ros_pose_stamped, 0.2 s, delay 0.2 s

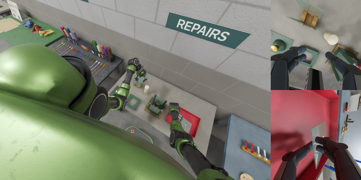R 493 -257 40, -1 -82 -58, -1 -58 82, 0, tips 0 -8 145, 12 6 145, -12 6 145. L 565 281 251, 0 0 -100, 32 -95 0, 46, tips 0 32 145, 12 -31 146, -12 -30 146. Base. Camera 89 36 1018, 40 26 -88, 54 -84 0
right_pose: {position: {x: 0.4930, y: -0.2565, z: 0.0401}, orientation: {x: 0.888, y: -0.007, z: -0.004, w: 0.460}}
right_gripper: {position: 0.0000}
right_thumb: {thumb_x: 0.0000, thumb_y: -0.0084, thumb_z: 0.1451}
right_index: {index_x: 0.0115, index_y: 0.0060, index_z: 0.1451}
right_middle: {middle_x: -0.0115, middle_y: 0.0060, middle_z: 0.1451}
left_pose: {position: {x: 0.5648, y: 0.2808, z: 0.2507}, orientation: {x: 0.987, y: 0.163, z: 0.001, w: 0.002}}
left_gripper: {position: 0.0455}
left_thumb: {thumb_x: 0.0000, thumb_y: 0.0321, thumb_z: 0.1453}
left_index: {index_x: 0.0115, index_y: -0.0307, index_z: 0.1462}
left_middle: {middle_x: -0.0115, middle_y: -0.0304, middle_z: 0.1463}
base: {forward: 0.0000, left: 0.0000, turn_left: 0.000}

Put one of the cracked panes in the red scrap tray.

right_pose: {position: {x: 0.4938, y: -0.2601, z: 0.0397}, orientation: {x: 0.915, y: -0.007, z: -0.004, w: 0.404}}
right_thumb: {thumb_x: 0.0000, thumb_y: -0.0081, thumb_z: 0.1447}
right_index: {index_x: 0.0115, index_y: 0.0055, index_z: 0.1446}
right_middle: {middle_x: -0.0115, middle_y: 0.0055, middle_z: 0.1446}
left_pose: {position: {x: 0.5651, y: 0.2807, z: 0.2506}, orientation: {x: 0.987, y: 0.163, z: 0.001, w: 0.002}}
left_gripper: {position: 0.0451}
left_thumb: {thumb_x: 0.0000, thumb_y: 0.0317, thumb_z: 0.1448}
left_index: {index_x: 0.0115, index_y: -0.0309, index_z: 0.1462}
left_middle: {middle_x: -0.0115, middle_y: -0.0302, middle_z: 0.1465}
base: {forward: 0.0001, left: -0.0001, turn_left: 0.000}
